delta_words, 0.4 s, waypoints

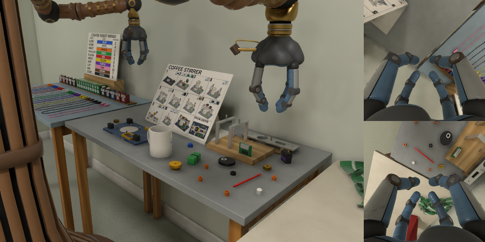R 249 205 784, 1 100 0, 87 0 49, 37, tips 0 -28 179, 28 0 179, 0 28 179, -28 0 179. L -241 185 1578, 0 100 0, -76 0 -65, 42, tips 0 31 179, 31 0 179, 0 -31 179, -31 0 179. Base. Camera 452, 0 31 95, 100 -1 0

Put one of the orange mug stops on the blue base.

R left 103 down 102 away 9 tipaway 0t500501500i500500500m500500500r500500500 L right 0 open 1t500501500i501500500m500499500r500500500 B500500500
